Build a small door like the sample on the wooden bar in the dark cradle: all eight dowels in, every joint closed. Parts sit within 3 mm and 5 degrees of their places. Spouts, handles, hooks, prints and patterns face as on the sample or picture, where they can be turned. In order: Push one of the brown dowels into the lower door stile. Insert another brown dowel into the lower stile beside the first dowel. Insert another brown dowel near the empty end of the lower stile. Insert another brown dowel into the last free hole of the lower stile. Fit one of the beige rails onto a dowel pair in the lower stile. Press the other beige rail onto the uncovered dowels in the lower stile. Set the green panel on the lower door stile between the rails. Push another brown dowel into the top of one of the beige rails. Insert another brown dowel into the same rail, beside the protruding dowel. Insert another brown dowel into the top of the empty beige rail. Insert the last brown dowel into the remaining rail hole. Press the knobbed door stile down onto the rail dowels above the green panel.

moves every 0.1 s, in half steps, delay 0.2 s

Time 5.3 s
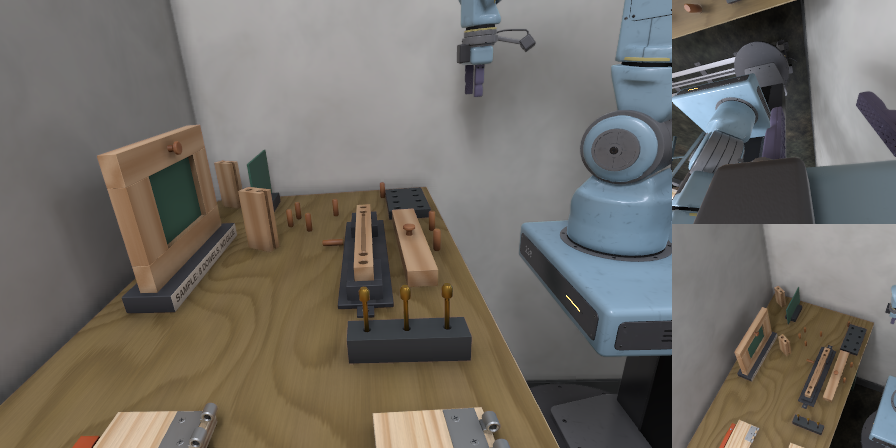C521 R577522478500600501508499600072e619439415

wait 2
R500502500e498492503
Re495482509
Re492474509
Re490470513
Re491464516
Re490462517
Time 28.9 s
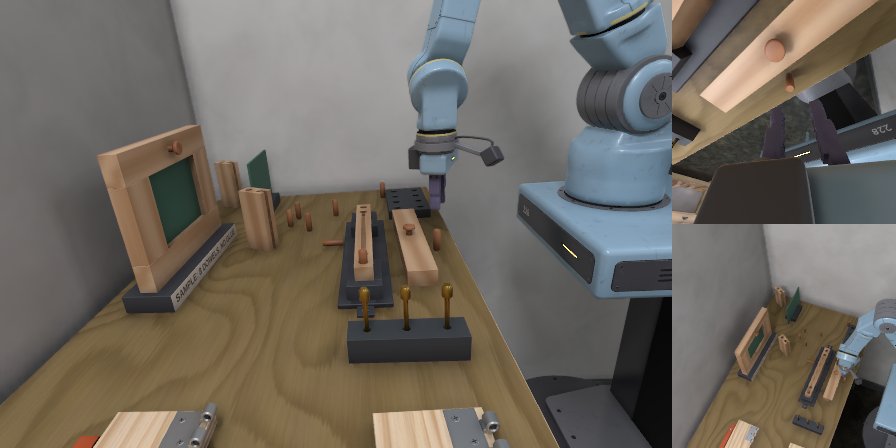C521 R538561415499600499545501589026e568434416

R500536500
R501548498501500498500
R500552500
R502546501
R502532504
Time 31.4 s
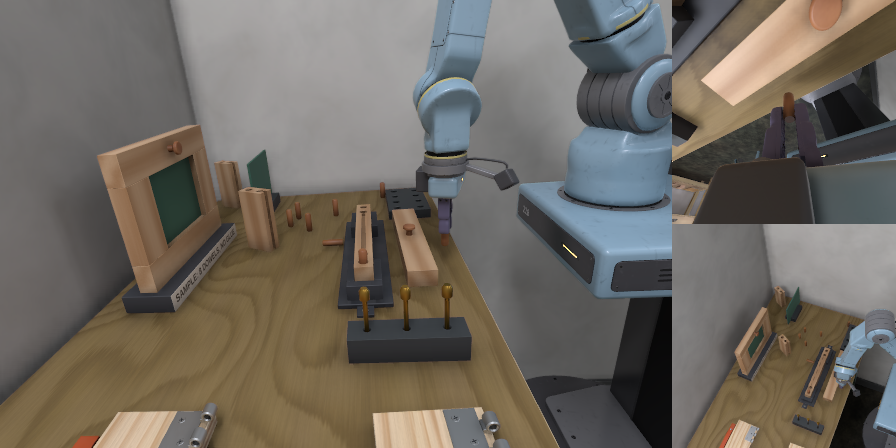C521 R539567400500600500539500592011e563438407

R460478436500482500500
R436478466498482499500
R416480494498480499500e471512523
R402482518500478500500e461516536
R403484530499480502500e459520536
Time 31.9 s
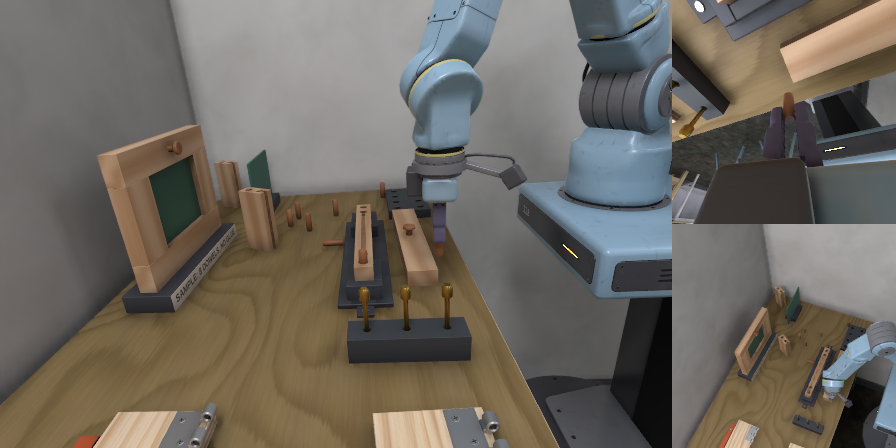C521 R529560383500600500521500598011e568438396

R412490533499484502500
R430498529500490500500
R456504516
R476508509
R491506504
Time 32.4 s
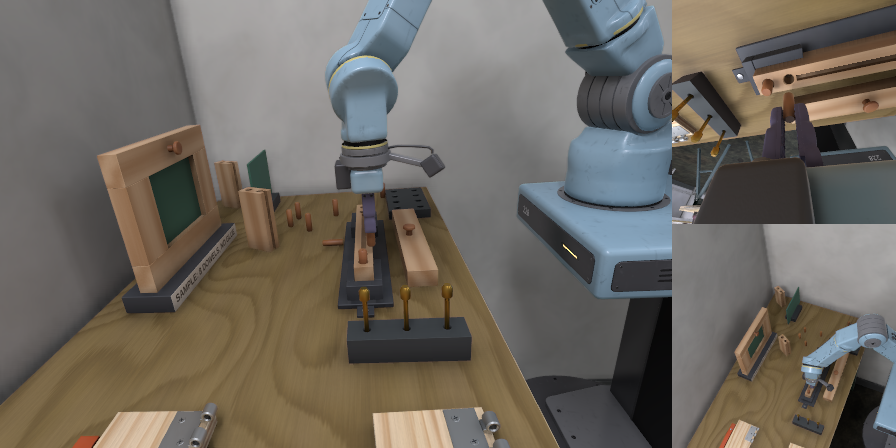C521 R508558389500600500507500600011e557443404

hold
hold
R501500498
hold
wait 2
R500510500
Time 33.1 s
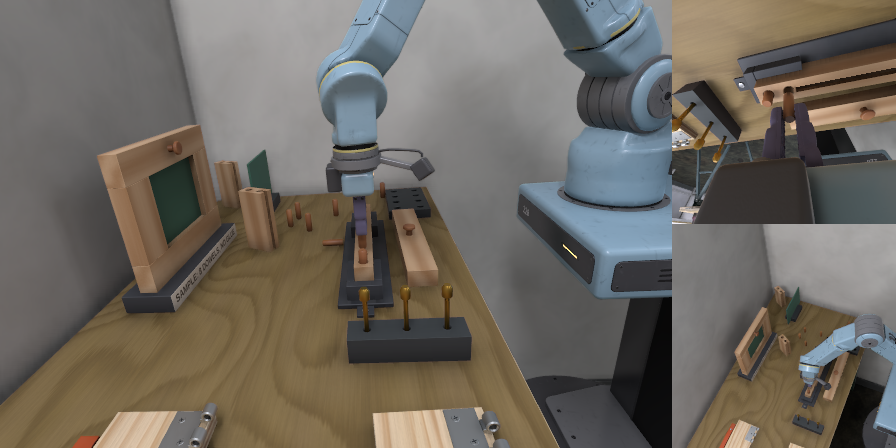C521 R505559391500600500507500600011e555445404

R500518500499500502500
R500522500
R502520501
R500522500
R501526498
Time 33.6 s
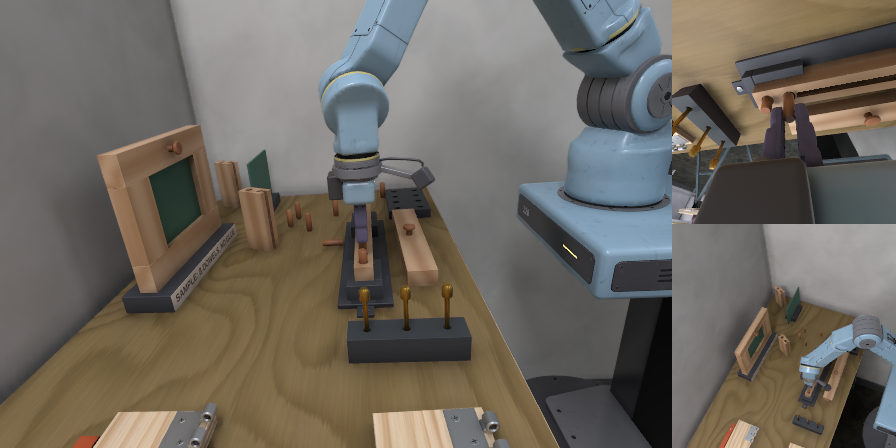C521 R505562391499600500507500600011e553446404

R501528498
R500530500
hold
R500520500
hold
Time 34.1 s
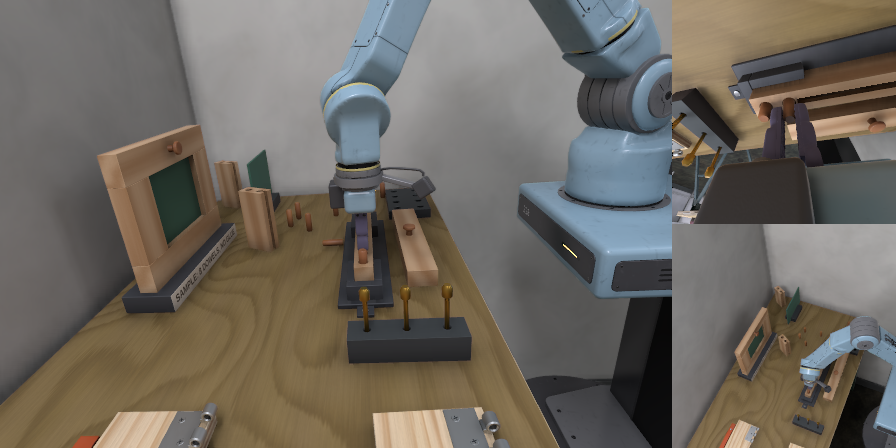C521 R505566391499600500507500600011e552448403

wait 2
R501518498
R501522498
R501524498
R500524500
R500522500
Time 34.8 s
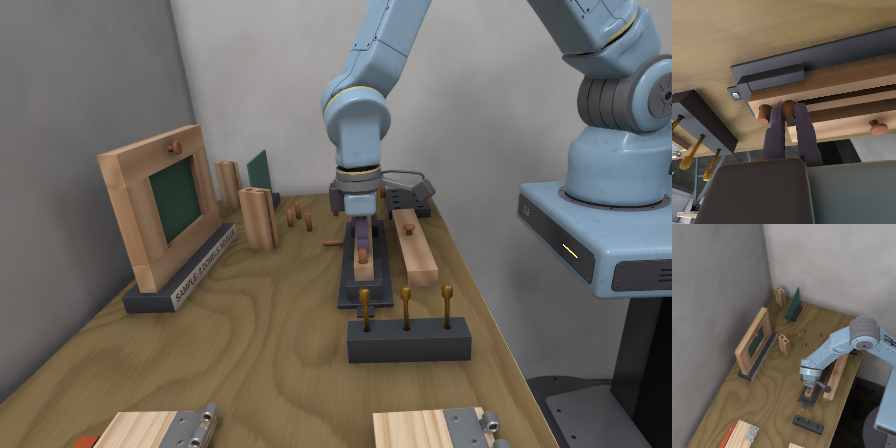C521 R505567391498600500507500600011e551449403

hold
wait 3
R501512498498500499507
R501504498498500499510
R500502500
hold
